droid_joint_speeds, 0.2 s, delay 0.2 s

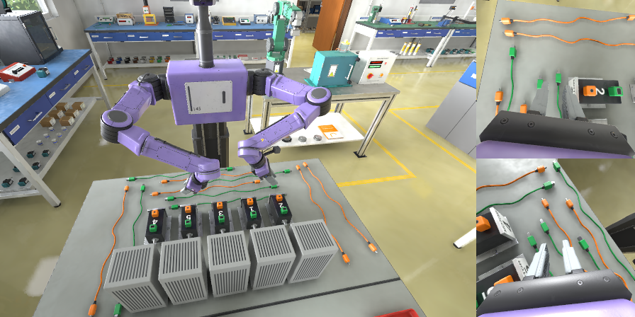R joints 90 21 67 94 -34 -128 46, 391 -138 88, -36 -49 -80, -92 35 20, 29. L joints 96 40 63 118 -64 -126 25, 416 237 103, 7 57 -82, 99 -15 -2, 29. Torso joints 800. Base. Camera 1016 -43 787, -73 15 -66, 18 98 2

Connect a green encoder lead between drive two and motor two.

[-0.22, 0.13, 0.07, 0.35, -0.84, -0.07, -0.35, 0.70, -0.21, -0.01, -0.02, -0.07, -0.35, 0.10, -0.19, 0.69, -0.001, 0.000, 0.000, 0.00]
